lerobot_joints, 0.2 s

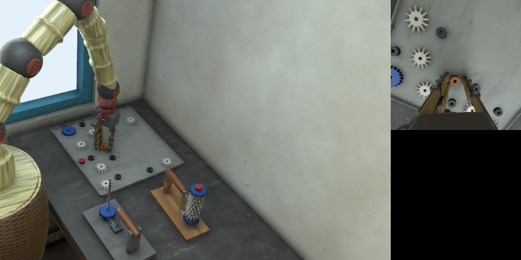R joints -20 41 8 113 0 19 -14, 513 178 25, -1 0 -100, 56 -83 0, 35. Torso joints 286. Base. Camera -174 -1085 1295, 53 58 -62, 81 -56 17
{"j1.pos": -20.1, "j2.pos": 40.8, "j3.pos": 7.8, "j4.pos": 112.9, "j5.pos": 0.0, "j6.pos": 18.8, "j7.pos": -13.7, "grip.pos": 26, "t1.pos": 286.2, "forward.pos": 0.0, "left.pos": 0.0, "turn_left.pos": 0.0}

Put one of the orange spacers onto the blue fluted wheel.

{"j1.pos": -20.2, "j2.pos": 40.9, "j3.pos": 7.8, "j4.pos": 112.8, "j5.pos": -0.4, "j6.pos": 18.8, "j7.pos": -13.3, "grip.pos": 0, "t1.pos": 286.0, "forward.pos": 0.0, "left.pos": 0.0, "turn_left.pos": 0.0}
